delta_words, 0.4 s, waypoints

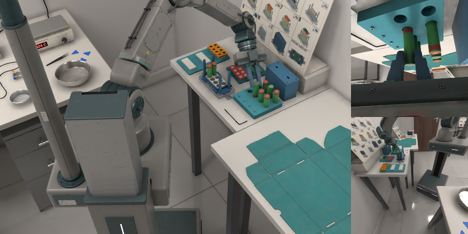R 228 1023 1189, 17 70 -69, 97 0 24, 17. Base. Camera 1899, -4 70 71, 100 6 0

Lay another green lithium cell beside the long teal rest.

R left 12 up 37 away 15 tipaway 8 ccw 4 tipleft 2 close 16 B500500500
